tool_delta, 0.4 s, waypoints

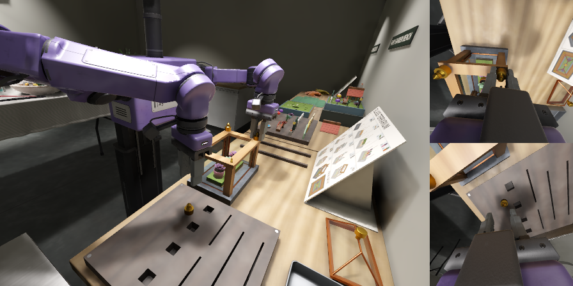R -41 280 393, 0 100 0, 66 0 -75, 37. L 172 264 635, 0 100 0, 79 0 -62, 24. Base. Camera 392, 3 43 90, 100 -7 0

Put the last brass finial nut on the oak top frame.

R491508547500500409500 L499499500500500501477 B500500500
